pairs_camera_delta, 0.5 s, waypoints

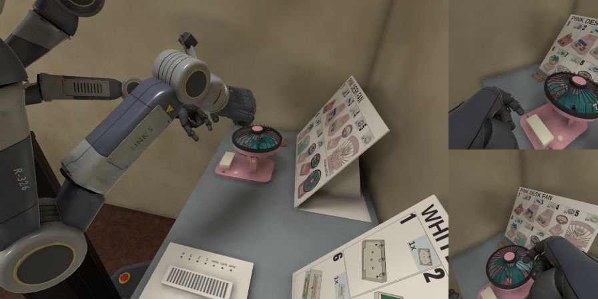R 18 -84 573, -11 31 94, 96 -20 18, 42, tips 15 8 124, 15 86 125, 6 43 74, -10 40 66, -21 40 59. L -70 -57 743, 57 81 12, -53 48 -70, 39, tips 15 -10 124, 15 -84 125, 6 -44 75, -10 -40 66, -21 -39 60. Base. Camera 490, -3 -84 -54

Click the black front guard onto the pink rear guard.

done
